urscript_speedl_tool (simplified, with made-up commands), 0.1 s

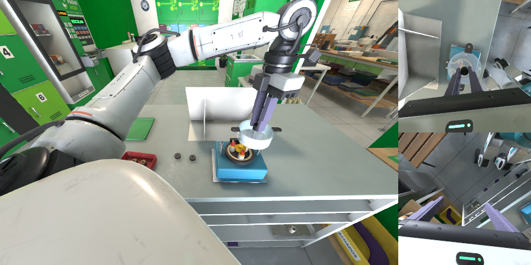R 466 185 -114, 0 100 0, -67 0 74, 128. L 189 251 349, 1 100 0, 30 0 -95, 22. Base. Head 48 39. Camera 1323, 0 63 78, 100 0 0

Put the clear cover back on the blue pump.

right: speedl(in_tool([0.000, 0.000, 0.000, 0.00, 0.00, 0.00]), a=5)
right: rq_move(0)
left: speedl(in_tool([-0.079, -0.039, 0.122, 0.00, 0.00, 0.00]), a=5)
left: rq_move(227)
set_base([0.000, 0.000, 0.00])
set_head([0.00, 0.00])
